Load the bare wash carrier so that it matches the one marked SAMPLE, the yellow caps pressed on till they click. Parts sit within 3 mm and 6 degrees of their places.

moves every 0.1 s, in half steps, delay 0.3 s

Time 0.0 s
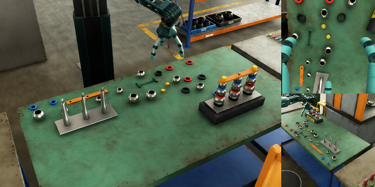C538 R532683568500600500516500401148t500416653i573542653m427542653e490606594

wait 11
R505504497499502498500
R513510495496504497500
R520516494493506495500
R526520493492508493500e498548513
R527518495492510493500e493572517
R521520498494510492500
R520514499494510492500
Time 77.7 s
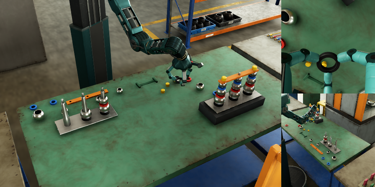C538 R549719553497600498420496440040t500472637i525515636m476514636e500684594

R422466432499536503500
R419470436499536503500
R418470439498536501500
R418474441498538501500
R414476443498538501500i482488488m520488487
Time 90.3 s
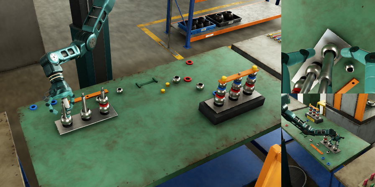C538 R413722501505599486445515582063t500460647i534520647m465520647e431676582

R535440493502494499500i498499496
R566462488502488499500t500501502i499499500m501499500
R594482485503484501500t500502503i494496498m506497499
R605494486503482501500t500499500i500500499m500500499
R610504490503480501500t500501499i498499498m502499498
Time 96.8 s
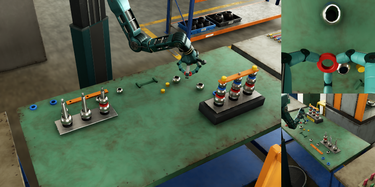C538 R566733589500600500404500473037t500472636i523513635m478513635e498698619

R442458415499524503500i483488489m516489489
R437462418498524501500i483488489m516489489
R435464419498524501500i483488489m516489489
R430468422501524502500i484488489m516488489
R426470423500524500500i484488489m516488489
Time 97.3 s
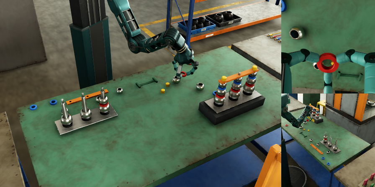C538 R553719565500600500400500495037t500472636i523513635m478513635e497694606

R421470426498524501500t500514492i484488489m516488489
R418472430498524501500i484488489m516488489
R415474436501524502500i484488489m516488489
R412476440501524502500i484488490m516488490
R409478442498524501500i484487490m516488490
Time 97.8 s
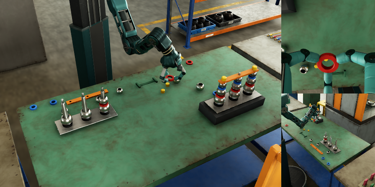C538 R534710544500600500402500517037t500472636i523513635m478513635e490689594

R407480447498524501500i484487489m516488489
R403480451500524500500i484487490m516488489
R400480455500524500500i484487490m516488489
R398482461498524501500i484487489m516488489
R397482466498524501500i484487489m515488489
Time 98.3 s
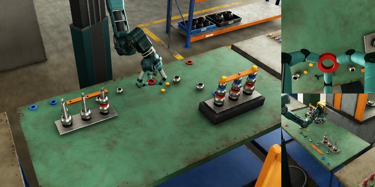C538 R510704527500600500408500539037t500472636i523513635m478513635e479685585

R395486471501524502500i484487489m515488489
R394488474501524502500i484487489m515488489
R391488478500524500500i484487489m515487489
R391490482498524501500i484487489m515487489
R391494489498524501500i484487489m515487489
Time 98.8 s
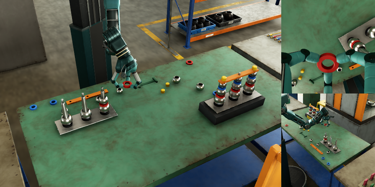C538 R482699516500600500419500559037t500472636i523513635m478513635e465681579

R391498494500522500500t500514492i484487489m515487489
R391506498500522500500i484487489m515487489
R395514503500522500500i485487490m515487490
R421526505500516500500i485487490m515487490
R451532505498510501500i485486490m515487490
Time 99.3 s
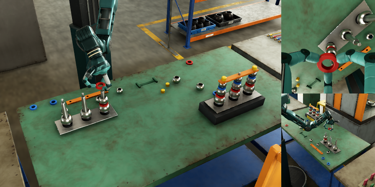C538 R453697512500600500434500575037t500472636i523513635m478513635e450678577

R477524503i485486489m515487489
Ri485486489m515487489
R502500499501500502500i485486489m515487489
Ri485486490m515487490
R500498500i485486490m514487490
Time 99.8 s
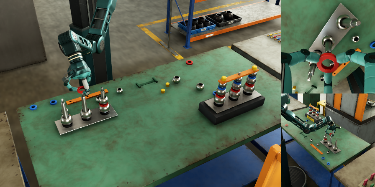C538 R434703512501600500445500583037t500472636i523513635m478513635e442680581

R501502502t500515491i485486489m514487489
R501518502497500499500i485486489m514487489
R501538502496500497500i485486490m514487490
R499550503i485486490m514487490
R498556501i485486490m514487490
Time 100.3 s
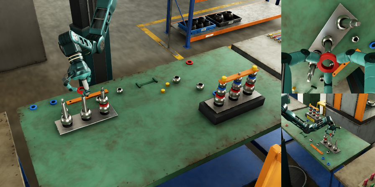C538 R434703512500600500445500583037t500472636i523513635m478513635e442679581

R500558500i485486490m514487490
R500556500i485486489m514487490
R501552502i485486489m514487490
R500546500t500511494i488490493m511491493
R500536500t500504498i496496498m504496498
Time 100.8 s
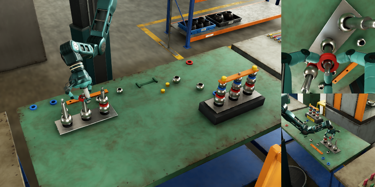C538 R434716512501600499445502583036t500472636i523513635m478513635e443685585

R500526500t500499500i500500501m500500501
R500514500t500499500i501500500m499500500
Rt500499499i501500499m499501499
Rt500498499i501501499m499501499
Rt500496502i504502502m495503502
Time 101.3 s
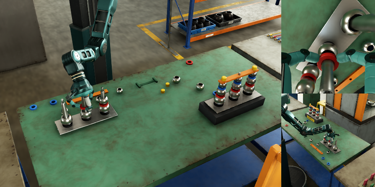C538 R434727512501600499445502583039t500471636i524514636m477513636e444688588

Rt500496503i505503504m495503504
Ri504502503m496502503
R500496500t500499502
R500472500t500500501
R500442500
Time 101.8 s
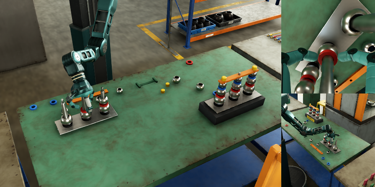C538 R434728512501600499445502583049t500467637i528516638m472516638e444688588

R500414500
R501402502
R504410500
R514428497502498499500
R544448493502490499500
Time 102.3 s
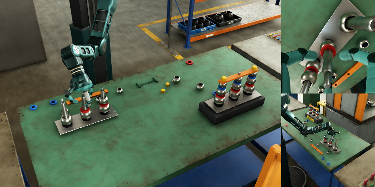C538 R434717512501600498445502583051t500466639i530517639m471517639e443685586

R574466491500484500500
R596484493500478500500
R606494496500476500500
R608500500502476499500
R608504505502476499500
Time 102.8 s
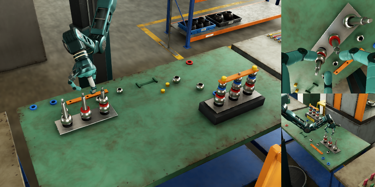C538 R443699511501600499439502579051t500466639i530517639m471517639e445679579

R606508508500476500500
R604510514500476500500
R604510518500476500500
R604512522500476500500
R602514528499476498500
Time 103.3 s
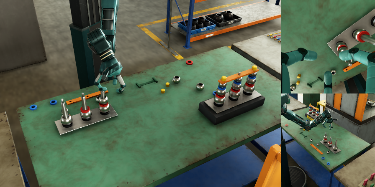C538 R472699512501600500423501564051t500466639i530517639m471517639e460680578

R601514533499476498500
R598514537500476500500
R598516541502476499500
R596516545502476499500
R593516549500476500500
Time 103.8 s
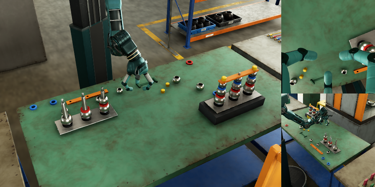C538 R500703519501600499411501545051t500466639i530517639m471517639e473683581

R591516554499476498500
R587518559499476498500
R584518562500476500500
R582518566502476499500
R579518569502476499500
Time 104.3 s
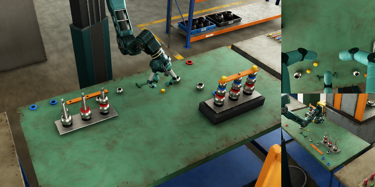C538 R526707532501600500403501523051t500466639i530517639m471517639e486685588

R575518571500476500500
R571518576500474500500
R567520580502474499500
R564520584502476499500
R560520586499476498500
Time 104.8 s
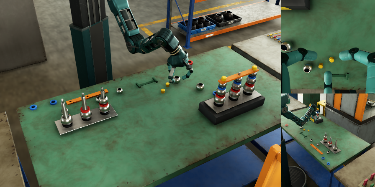C538 R547712551500600500400500501051t500466639i530517639m471517639e496688597

R555520589499476498500
R552522590500476500500
R546522593502474499500
R543522595502474499500
R536520596500476500500
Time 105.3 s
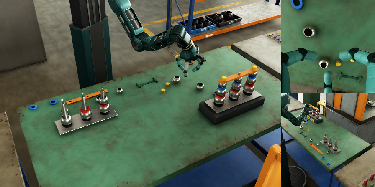C538 R564718574501600500403501477051t500466639i530517639m471517639e502691608

R531522599500476500500
R528524601500474500500
R524522602502474499500
R517522602502474499500
R511524603500474500500
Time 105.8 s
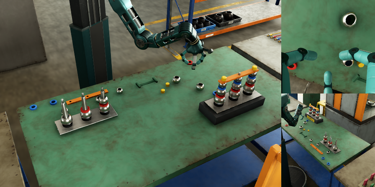C538 R574724600500600500411500455051t500466639i530517639m471517639e506694620

R506524603500474500500
R502524598502476499500
R499520580502480499500
R496518558500486500500
R496510531
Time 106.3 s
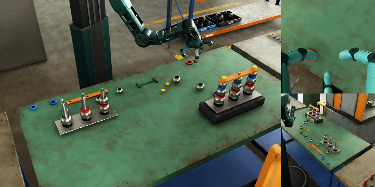C538 R578730628500600499425500434051t500466639i530517639m471517639e506697632

R498504510502498499500
R500500500
hold
R500502500
R500520500
